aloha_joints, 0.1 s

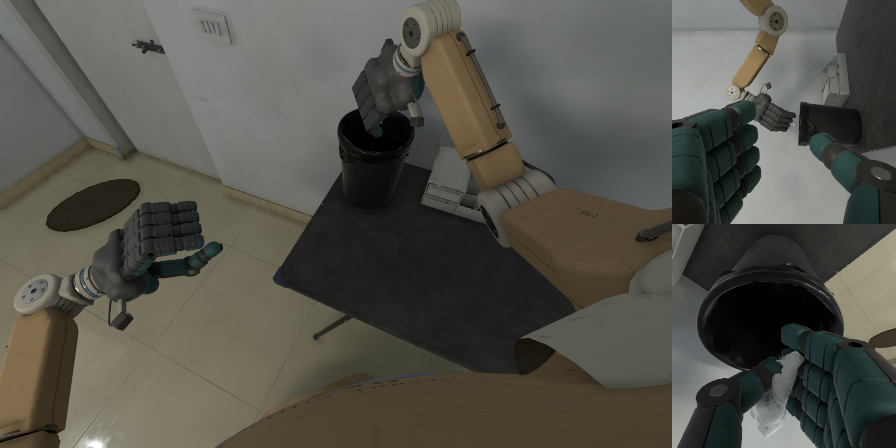R joints 36 32 93 31 -98 -78, 665 -349 1054, 47 2 -88, -1 100 2, 0, tips 0 -12 181, 43 8 184, 14 7 184, -14 8 184, -43 7 184. L joints 11 20 78 117 -87 -90, 469 114 1012, 7 -99 12, -2 -12 -99, 59, tips 0 44 180, 43 -41 184, 14 -41 184, -14 -41 184, -43 -41 184. Torso joints 599. Camera 90 -26 1488, 55 -20 -81, -35 -94 0
[0.190, 0.353, 1.357, 2.041, -1.526, -1.578, 0.38, 0.000, 0.044, 0.180, 0.043, -0.041, 0.184, 0.014, -0.041, 0.184, -0.014, -0.041, 0.184, -0.043, -0.041, 0.184, 0.622, 0.553, 1.616, 0.540, -1.705, -1.368, 0.00, 0.000, -0.012, 0.181, 0.043, 0.008, 0.184, 0.014, 0.007, 0.184, -0.014, 0.008, 0.184, -0.043, 0.007, 0.184, 0.599]

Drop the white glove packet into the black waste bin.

[0.190, 0.353, 1.357, 2.041, -1.527, -1.578, 0.38, 0.000, 0.045, 0.181, 0.043, -0.041, 0.184, 0.014, -0.041, 0.184, -0.014, -0.041, 0.184, -0.043, -0.041, 0.184, 0.637, 0.518, 1.538, 0.469, -1.688, -1.353, 0.00, 0.000, 0.017, 0.165, 0.043, -0.006, 0.178, 0.014, -0.006, 0.178, -0.014, -0.006, 0.178, -0.043, -0.006, 0.178, 0.599]
